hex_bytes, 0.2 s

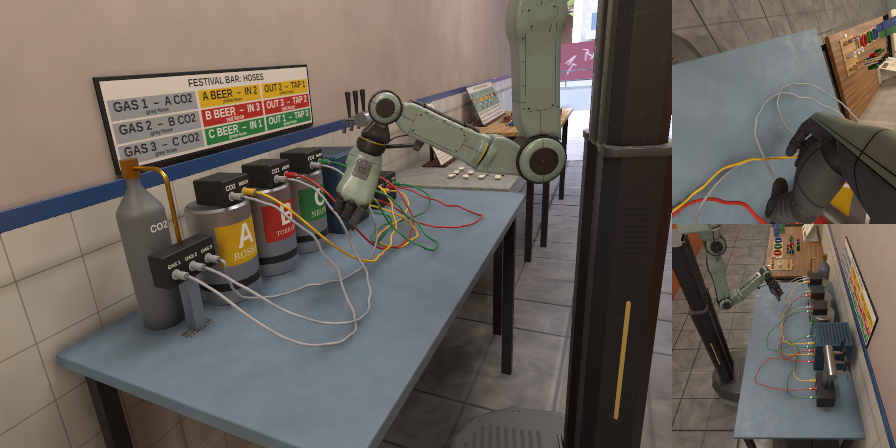R 17 324 1059, -22 77 60, -39 50 -78, 24, tips 22 26 129, 22 86 130, 8 53 90, -13 48 80. Base. Camera 1309, -3 31 95, 100 9 0

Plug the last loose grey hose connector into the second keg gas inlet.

88A86F6BF800800800AF87C07A98807D9849874800800800800800800800800800
